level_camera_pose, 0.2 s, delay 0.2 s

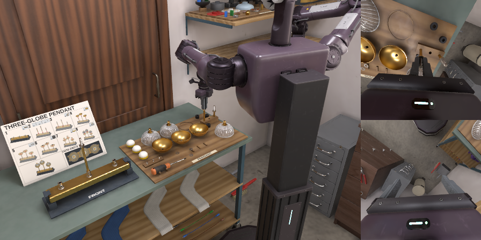R 602 569 1543, 5 100 -6, -98 6 21, 110. L 107 801 1566, 0 100 0, 66 0 75, 9. Base. Camera 933, -2 49 87, 100 4 0
R651642636505600494402506521110 L527700642500600500566500575009 B500500500

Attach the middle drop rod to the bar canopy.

L527698642500600500566500575000
